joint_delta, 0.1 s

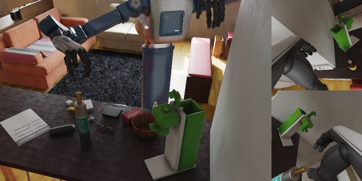R joints 42 66 -7 76 98 -77 -57, 765 -667 463, 37 6 -93, 63 72 30, 70, tips 21 21 177, 34 112 178, 9 112 178, -14 57 94, -30 55 85. L joints 117 32 -79 116 85 -99 83, 603 28 634, 0 0 -100, -100 0 0, 136, tips 21 16 175, 30 -149 177, 6 -149 178, -18 -150 173, -40 -147 146. Torso joints 818. Camera 1801 -592 1033, -82 16 -55, 19 98 0

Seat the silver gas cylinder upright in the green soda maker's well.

R497482498464495508453501t500500500i500501500m500500500r500500500l501500500 L500499500500501500500500
